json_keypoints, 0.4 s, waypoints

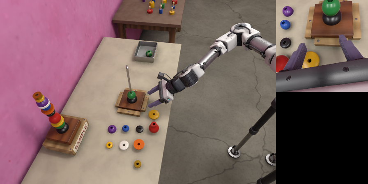R 775 -15 816, 75 15 -64, 20 -98 0, 72. Base. Camera 665 562 1612, 18 -60 -78, -98 -20 -7
{"arm": {"points": [685.1, -33.8, 892.7, 766.0, 29.8, 815.8, 784.6, -60.2, 815.9]}, "base": [0.0, 0.0, 0.000]}

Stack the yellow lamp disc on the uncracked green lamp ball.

{"arm": {"points": [630.9, -1.4, 861.2, 707.0, 67.1, 783.6, 731.2, -21.6, 783.4]}, "base": [-0.2, -0.2, 0.000]}
